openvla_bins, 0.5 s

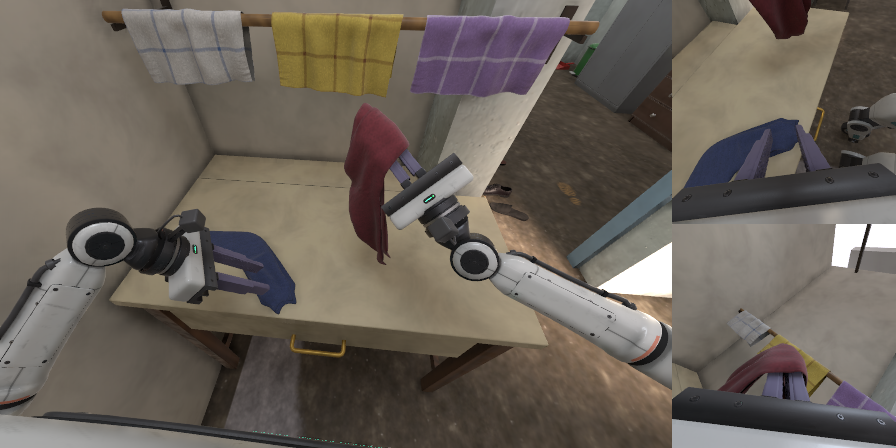R 59 -161 416, -57 -81 15, 76 -58 -30, 5. L -159 110 516, 52 37 77, 41 69 -60, 44. Base. Head 6 49. Camera 1339, 0 -66 -75

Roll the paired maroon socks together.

129 129 132 86 71 141 8 128 128 128 128 128 128 87 128 128 128 128 128
